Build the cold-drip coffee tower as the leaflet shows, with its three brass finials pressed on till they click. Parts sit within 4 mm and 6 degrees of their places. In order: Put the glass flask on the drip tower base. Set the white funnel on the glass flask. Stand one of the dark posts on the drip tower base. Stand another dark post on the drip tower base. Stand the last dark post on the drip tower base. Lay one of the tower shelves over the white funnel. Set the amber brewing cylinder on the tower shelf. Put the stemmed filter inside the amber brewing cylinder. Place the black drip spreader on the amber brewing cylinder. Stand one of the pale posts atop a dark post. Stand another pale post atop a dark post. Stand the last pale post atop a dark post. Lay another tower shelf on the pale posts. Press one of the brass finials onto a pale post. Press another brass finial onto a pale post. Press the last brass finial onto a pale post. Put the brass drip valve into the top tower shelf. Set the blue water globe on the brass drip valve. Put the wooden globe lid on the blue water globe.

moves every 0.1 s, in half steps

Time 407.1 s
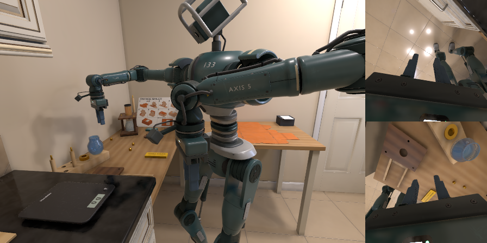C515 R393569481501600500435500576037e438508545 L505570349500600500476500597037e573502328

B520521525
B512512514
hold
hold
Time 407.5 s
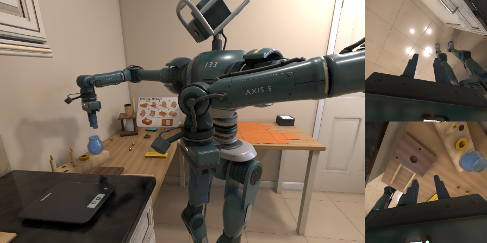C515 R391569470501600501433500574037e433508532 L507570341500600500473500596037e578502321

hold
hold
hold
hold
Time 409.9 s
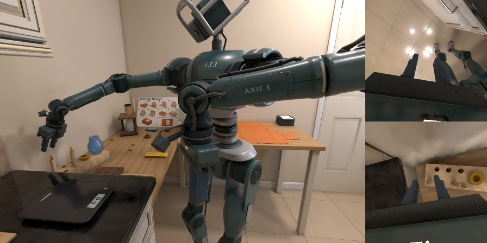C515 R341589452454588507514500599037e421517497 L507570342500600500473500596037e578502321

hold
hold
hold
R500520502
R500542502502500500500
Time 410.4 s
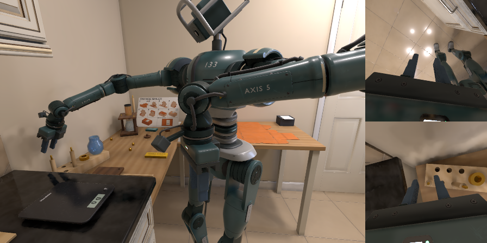C515 R341590452454588506514500599037e421519496 L507570342500600500473500596037e578502321

R500560502
R500564500
R500566500
R500562500
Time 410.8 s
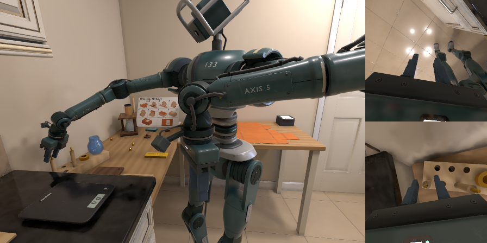C515 R341603452454588507514499599037e422525491 L507570342500600500473500596037e578502321

R500550500
R500534498
R500518500
hold
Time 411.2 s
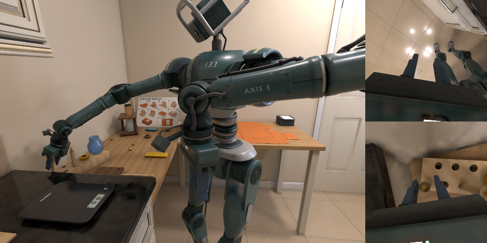C515 R341611452454588507514499599037e423530487 L507570342500600500473500596037e578502321

hold
R500500500500502500463
hold
hold
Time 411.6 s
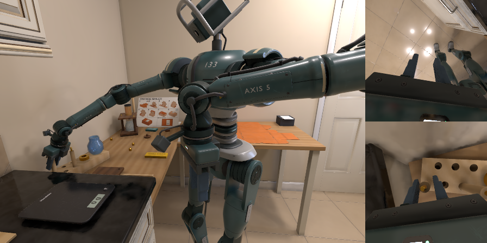C515 R341611452454588507515499599027e423530487 L507570342500600500473500596037e578502321

hold
hold
hold
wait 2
R500474500
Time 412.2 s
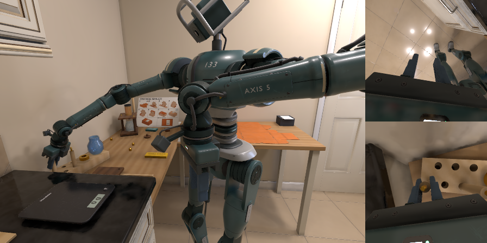C515 R341611452454588508515499599018e423530487 L507570342500600500473500596037e578502321

R500446500
R500414502
R502398500
R502386502500502500500
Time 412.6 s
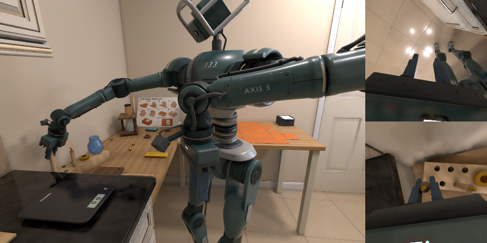C515 R341596452453588507515500599019e421522494 L507570342500600500473500596037e578502321

R503384509500506500500e496440532
R505390527500510500500e499442538
R508396546500512500500
R512414569500510500500
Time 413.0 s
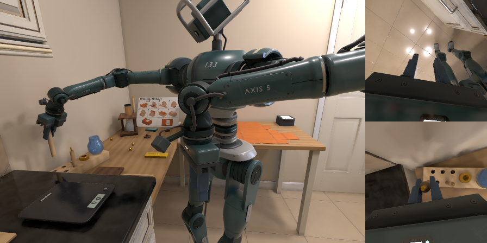C515 R342572457454588510521500598019e421510503 L507570342500600500473500596037e578502321

R515430586500510500500
R519450603500510500500
R519466609500510500500
R521476611500510498500
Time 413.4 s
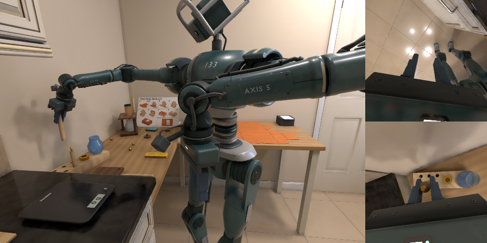C515 R346561477454588513528500596019e427506520 L507570342500600500473500596037e578502321

R521478613500512498500
R521478613500512500500
R521478613500510500500
R521478611500510500500
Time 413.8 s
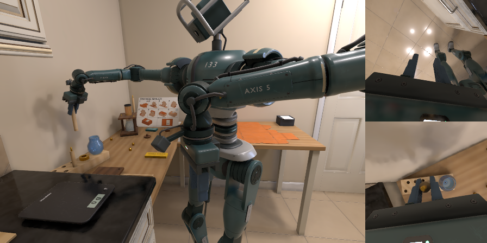C515 R350556501456588517535500594019e436507536 L507570342500600500473500596037e578502321

R519480611500510500500
R519478611500510500500
R521478611500510500500
R521478613500512500500
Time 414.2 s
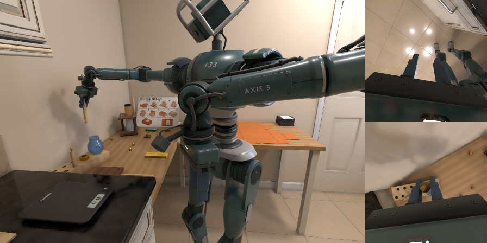C515 R355552524457588519542500591019e445509547 L507570342500600500473500596037e578502321

R521478613500512500500
R521478613500510500500
R521478613500510500500
R521478611500510500500
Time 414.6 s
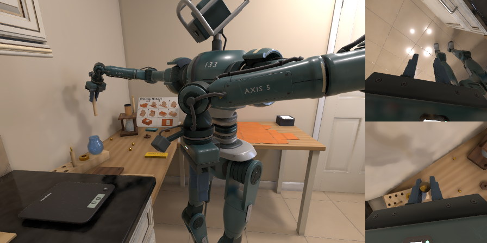C515 R359547548459588522549501587019e453512553 L507570342500600500473500596037e578502321

R521478611500510500500e524514514
R521478613502510500500e521514510
R521478613502512500500e511510506
R521480611500512500500
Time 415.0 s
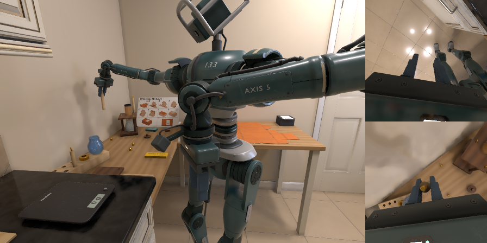C515 R363542571460588526555500584019e457514556 L507569342500600500473500596037e578501321

R521480611500510500500
R519480601502508500500
R515482588502508500500
R511486567502506500500
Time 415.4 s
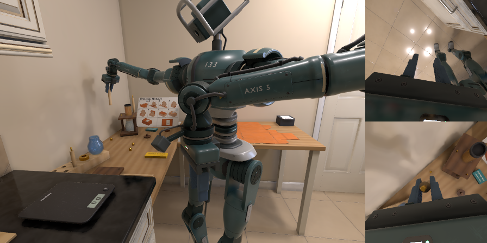C515 R368538593463588528560500580019e456513555 L507570342500600500473500596037e578502321

R508490546500506500500
R502492525
hold
hold
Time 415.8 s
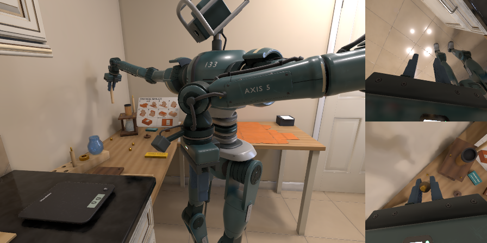C515 R369537599463588529562500578019e454511554 L507570342500600500473500596037e578502321

R500500498
hold
hold
B499499500
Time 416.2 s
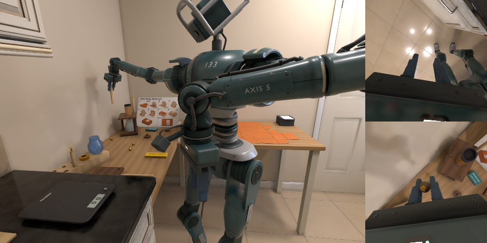C515 R369537599463588529562500578019e454511554 L507570342500600500473500596037e578502321

B497496500
B492490500
B486483501
B479476501
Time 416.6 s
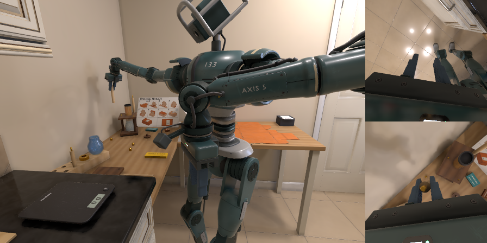C515 R369536605463588529562500578019e454511559 L508570348500600500473500596037e579502326

B475471501
B472467501
B471465501
B470465501
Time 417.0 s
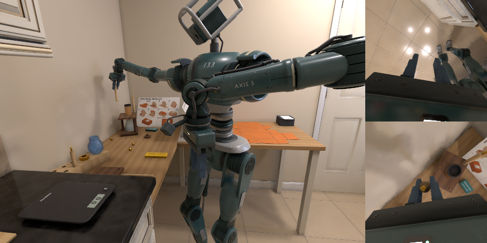C515 R370537623463588529562500578019e455511576 L509570366500600500472500596037e580502344

B472467501
B474469501
B479474501
B484480501
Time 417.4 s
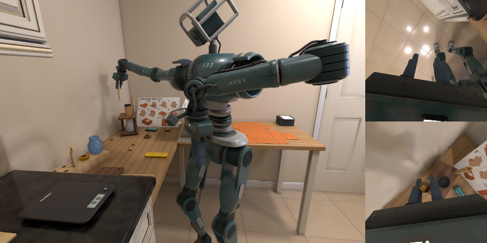C515 R370537638463588529562500579019e456511592 L511569382500600500472500596037e582502360

B489487501
hold
hold
hold
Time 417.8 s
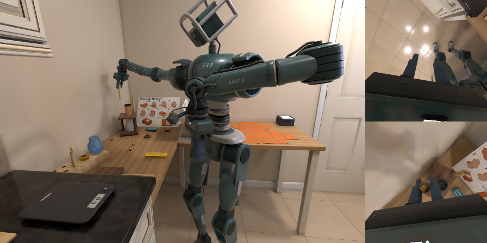C515 R370537641463588529562500579019e456511596 L511570385500600500472500596037e582502365

hold
hold
hold
hold
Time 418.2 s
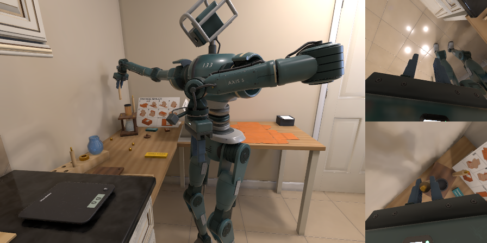C515 R370537641463588529562500579019e456511596 L511570385500600500472500596037e582502365

hold
R500522500
R500546502
R501570504
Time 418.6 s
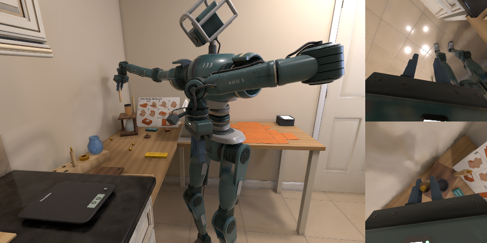C515 R370543641463588529562500579019e457512597 L511570385500600500472500596037e582502365

R500584502
R500586502
R500576500
R500558500500502500500
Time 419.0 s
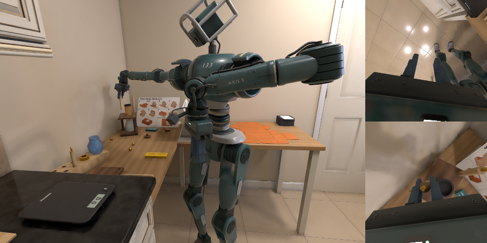C515 R370560641463588529562500579019e461514599 L511570385500600500472500596037e582502365

R500540500
R500520500500500500500
hold
hold
hold
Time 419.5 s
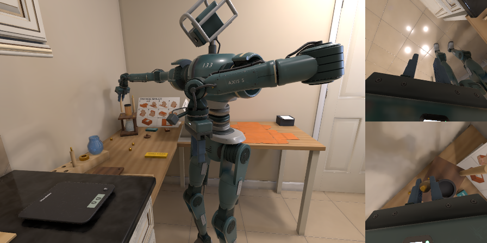C515 R370564641463588529562500578019e461514599 L511570385500600500472500596037e582502365

hold
R496502501
R493506503
R491506502
R493506503
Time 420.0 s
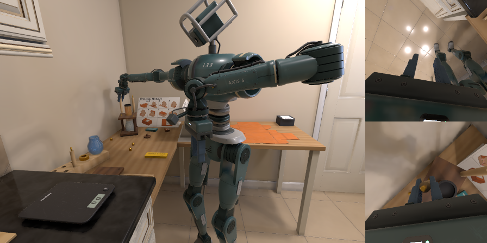C515 R369564642463588529562500578019e459514598 L511570385500600500472500596037e582502365

R493508503
R493508503502500498500
R493508505
R493506503
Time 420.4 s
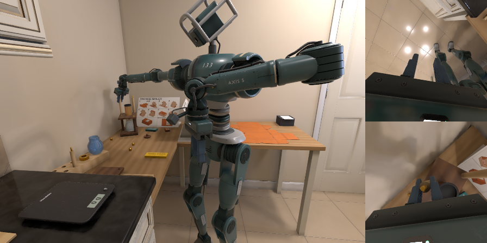C515 R368566643464588530562499578019e457513597 L511570385500600500472500596037e582502365

R493506503
R493508503
R496510501
R500510500
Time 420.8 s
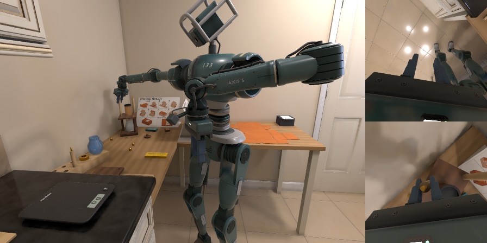C515 R366568643464588530562499578019e454513595 L511570385500600500472500596037e582502365

R500510500
R500510500
R500510500
R500510500
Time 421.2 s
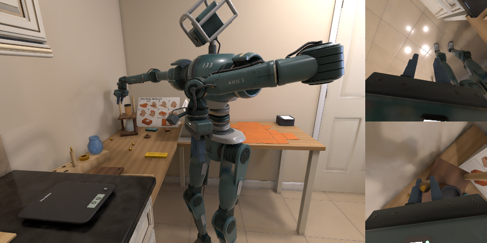C515 R366570643464588530562499578019e454513595 L511570385500600500472500596037e582502365

R500510500
R500510500
hold
R500506500
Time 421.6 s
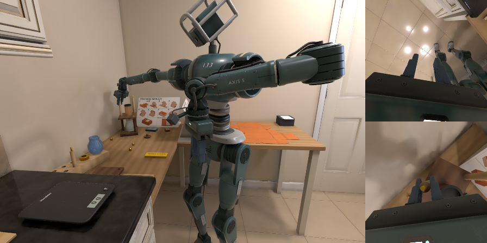C515 R367571643464588530562499578019e454513595 L511570385500600500472500596037e582501365

R500502500
hold
hold
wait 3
E493498
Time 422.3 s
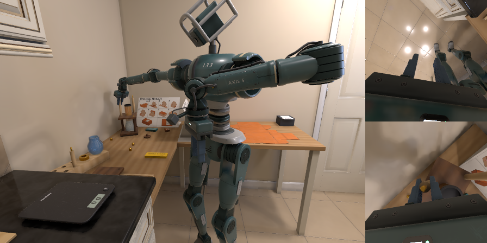C515 R367571643464588530562499578019e454513595 L511570385500600500472500596037e582502365

E471491
E439482
E411474
E399471
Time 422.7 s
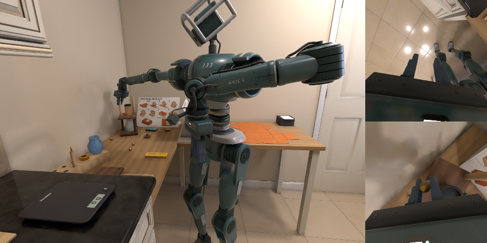C515 R367571643464588530562499578019e454513595 L511570385500600500472500596037e582502365

E409474
E438482
hold
hold
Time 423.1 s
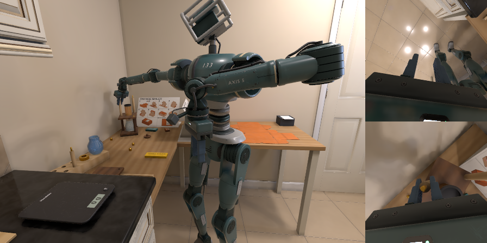C515 R367571643464588530562499578019e454513595 L511570385500600500472500596037e582502365

hold
hold
hold
hold
R500502500500500500518
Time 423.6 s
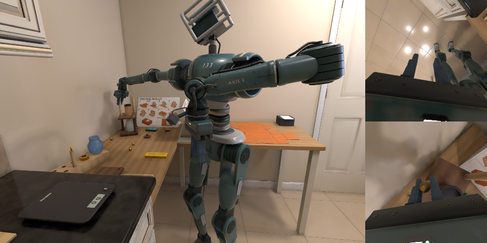C515 R367571643464588530562499578019e454513595 L511570385500600500472500596037e582502365

hold
hold
hold
R500496500
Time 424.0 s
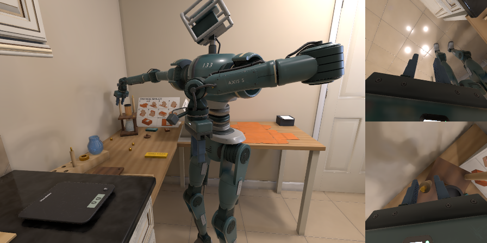C515 R367571643464588530562498578037e454513595 L511570385500600500472500596037e582502365

R500476500
R500452500
R500422500
R501404497
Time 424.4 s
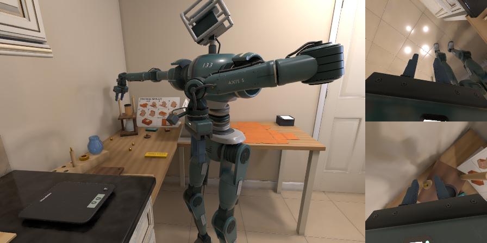C515 R366560643464588530562499578037e455512596 L511570385500600500472500596037e582502365

R499402479499494498500
R495416455499488498500
R492450424499484498500
R490484400499482498500
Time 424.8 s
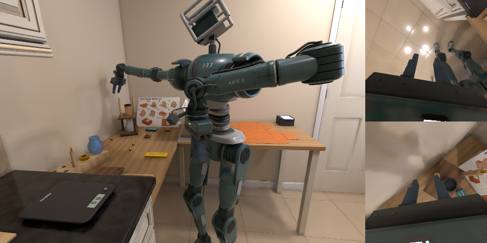C515 R365545631462589526555499583037e456512596 L511570385500600500472500596037e582502365

R490510387499480498500
R489522383499478496500
R491528383497478497500e504508501
R491528383497480497500e499508496
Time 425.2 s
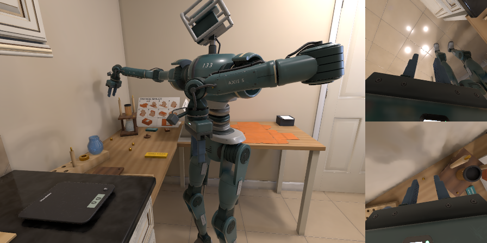C515 R363550608460590520542499591037e459513598 L511570385500600500472500596037e582502365

R489526385497480499500
R489526385499480498500
R492528386499480496500
R492528386499480496500
